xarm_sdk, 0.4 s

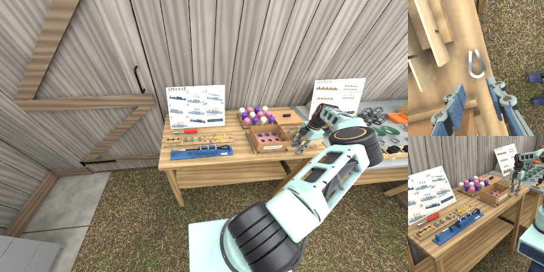R 466 -519 53, 1 -1 -100, -100 2 -1, 38. Base. Camera -1 126 725, 68 -8 -73, -12 -99 0
arm.set_servo_cartesian([465.7, -518.9, 52.6, -179.4, -0.3, -91.3])
arm.set_gripper_position(231)
base.move(0.0, 0.0, 0.0)

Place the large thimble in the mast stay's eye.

arm.set_servo_cartesian([457.5, -531.6, 53.0, -179.4, -0.3, -91.7])
